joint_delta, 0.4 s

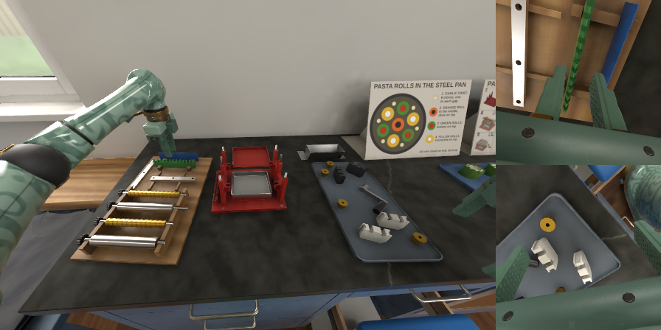R joints 104 76 -77 122 148 -131 20, 390 -351 1057, 1 0 -100, -96 26 -1, 110. L joints 89 45 -62 69 126 -135 -11, 585 381 1008, 0 0 -100, 99 16 0, 26. Torso joints 293. Base. Head 12 39. Camera 168 17 1339, 76 15 -63, 20 -98 0

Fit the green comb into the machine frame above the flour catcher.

L498502499501501500499500 B500500500
